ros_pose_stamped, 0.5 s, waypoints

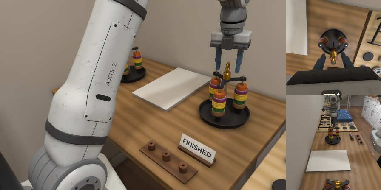R 633 122 1061, -1 0 -100, 42 -91 0, 52. Base. Camera 72 -319 1393, 39 76 -52, 85 -52 -11
pose: {position: {x: 0.6326, y: 0.1224, z: 1.0614}, orientation: {x: 0.977, y: 0.215, z: -0.004, w: 0.000}}
gripper: {position: 0.0522}
base: {forward: 0.0000, left: 0.0000, turn_left: 0.000}

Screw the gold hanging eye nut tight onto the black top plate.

pose: {position: {x: 0.6331, y: 0.1225, z: 1.0624}, orientation: {x: 0.870, y: 0.492, z: -0.003, w: 0.001}}
base: {forward: 0.0002, left: 0.0000, turn_left: 0.000}
